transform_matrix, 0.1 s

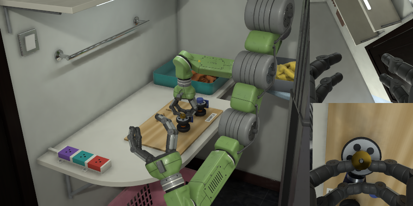R 362 -208 837, 1 1 -100, 98 -19 0, 14, tips 19 -14 130, 18 16 130, -18 5 130, -18 -5 130. L 409 450 1154, 43 -53 73, 89 11 -45, 61, tips 19 39 147, 18 -39 147, -18 -39 147, -18 39 147. Base. Camera 233 1407 1697, 14 -89 -44, -99 -14 -4
right matrix: 0.190 0.982 0.006 0.362 0.982 -0.190 0.011 -0.208 0.012 0.004 -1.000 0.837; gripper: 0.014; thumb: 0.019 -0.014 0.130; index: 0.018 0.016 0.130; middle: -0.018 0.005 0.130; ring: -0.018 -0.005 0.130
left matrix: -0.157 0.887 0.434 0.409 -0.841 0.110 -0.529 0.450 -0.517 -0.448 0.729 1.154; gripper: 0.061; thumb: 0.019 0.039 0.147; index: 0.018 -0.039 0.147; middle: -0.018 -0.039 0.147; ring: -0.018 0.039 0.147
base: 0.000 0.000 0.000

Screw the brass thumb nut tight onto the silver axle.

right matrix: 0.194 0.981 0.006 0.362 0.981 -0.194 0.011 -0.207 0.012 0.003 -1.000 0.837; thumb: 0.019 -0.015 0.130; index: 0.018 0.017 0.130; middle: -0.018 0.006 0.130
left matrix: -0.157 0.887 0.434 0.409 -0.842 0.110 -0.529 0.450 -0.517 -0.448 0.729 1.153; gripper: 0.062
